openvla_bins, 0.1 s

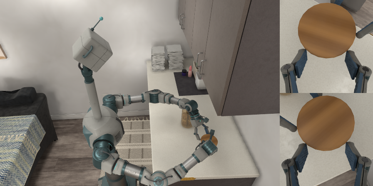R 429 344 1307, 28 24 93, 92 20 -33, 70. L 421 286 1379, 39 92 9, -84 39 -36, 71. Base. Camera 1299, -7 -77 -64

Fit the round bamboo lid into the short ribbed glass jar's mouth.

124 114 138 128 128 128 183 124 114 138 128 128 128 185 128 128 128
